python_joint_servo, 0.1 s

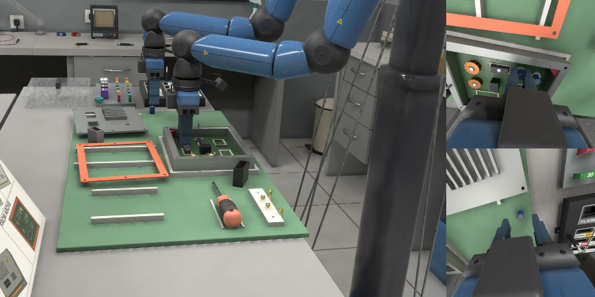R joints 20 14 81 0 -94 -20, 493 -362 919, 1 0 -100, 1 -100 0, 48. L joints -33 14 79 0 -92 33, 447 -24 907, 1 0 -100, 0 -100 0, 15. Torso joints 832. Base. Camera 638 1238 1342, -21 -92 -34, -98 21 5
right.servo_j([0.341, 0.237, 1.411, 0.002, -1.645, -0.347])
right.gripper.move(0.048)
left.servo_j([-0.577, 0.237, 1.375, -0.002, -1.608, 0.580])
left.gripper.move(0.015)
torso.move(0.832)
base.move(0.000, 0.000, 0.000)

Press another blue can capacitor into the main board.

right.servo_j([0.340, 0.247, 1.399, 0.002, -1.645, -0.346])
left.servo_j([-0.574, 0.242, 1.326, 0.001, -1.570, 0.577])
left.gripper.move(0.000)
torso.move(0.831)
